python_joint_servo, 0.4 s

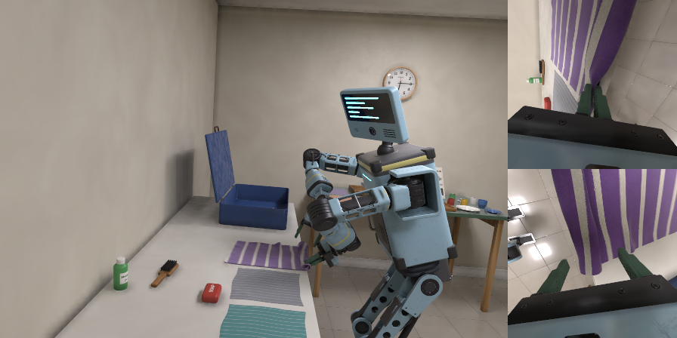R joints 118 20 -128 128 -130 68 30, 379 -94 61, 38 0 -93, 93 2 38, 90. L joints 96 10 -136 125 9 -103 48, 373 84 18, 82 2 -58, -58 -1 -82, 6. Torso joints 461. Base. Camera 515 1604 662, 8 -98 -16, -99 -9 6
right.servo_j([2.053, 0.347, -2.237, 2.237, -2.264, 1.180, 0.527])
right.gripper.move(0.090)
left.servo_j([1.671, 0.178, -2.373, 2.174, 0.155, -1.797, 0.843])
left.gripper.move(0.006)
torso.move(0.461)
base.move(0.000, 0.000, 0.000)

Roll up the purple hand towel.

right.servo_j([1.948, 0.267, -2.324, 2.290, -2.601, 1.408, 0.763])
left.servo_j([1.669, 0.178, -2.375, 2.171, 0.154, -1.792, 0.844])
left.gripper.move(0.000)
